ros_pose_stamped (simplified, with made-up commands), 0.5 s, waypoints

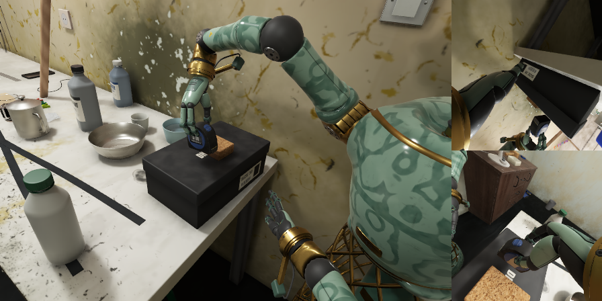R 353 -326 957, -20 16 -97, 82 57 -7, 27, tips 12 20 104, 17 59 105, 4 60 105. L 279 -173 830, 62 -78 7, 75 62 23, 24, tips 47 -87 62, 22 -119 83, 4 -128 85. Camera 496 181 1235, -32 -78 -54, -94 34 7
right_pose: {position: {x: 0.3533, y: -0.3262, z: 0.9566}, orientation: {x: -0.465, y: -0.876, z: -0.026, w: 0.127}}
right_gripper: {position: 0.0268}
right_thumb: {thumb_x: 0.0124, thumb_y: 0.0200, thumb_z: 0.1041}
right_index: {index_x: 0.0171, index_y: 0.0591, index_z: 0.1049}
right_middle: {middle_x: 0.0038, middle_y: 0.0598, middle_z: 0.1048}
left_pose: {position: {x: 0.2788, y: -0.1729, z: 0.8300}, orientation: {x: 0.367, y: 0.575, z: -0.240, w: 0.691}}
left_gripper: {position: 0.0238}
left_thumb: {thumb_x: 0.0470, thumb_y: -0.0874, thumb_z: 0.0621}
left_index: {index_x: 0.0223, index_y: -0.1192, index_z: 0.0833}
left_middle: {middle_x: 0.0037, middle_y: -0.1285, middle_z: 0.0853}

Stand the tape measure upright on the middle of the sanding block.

right_pose: {position: {x: 0.3074, y: -0.3800, z: 0.9584}, orientation: {x: -0.476, y: -0.870, z: -0.034, w: 0.124}}
right_gripper: {position: 0.0119}
right_thumb: {thumb_x: 0.0145, thumb_y: 0.0402, thumb_z: 0.0980}
right_index: {index_x: 0.0169, index_y: 0.0454, index_z: 0.1011}
right_middle: {middle_x: 0.0039, middle_y: 0.0534, middle_z: 0.1029}
left_pose: {position: {x: 0.2787, y: -0.1730, z: 0.8300}, orientation: {x: 0.367, y: 0.574, z: -0.241, w: 0.691}}
left_gripper: {position: 0.0240}
left_thumb: {thumb_x: 0.0471, thumb_y: -0.0876, thumb_z: 0.0622}
left_index: {index_x: 0.0225, index_y: -0.1211, index_z: 0.0802}
left_middle: {middle_x: 0.0037, middle_y: -0.1287, middle_z: 0.0850}
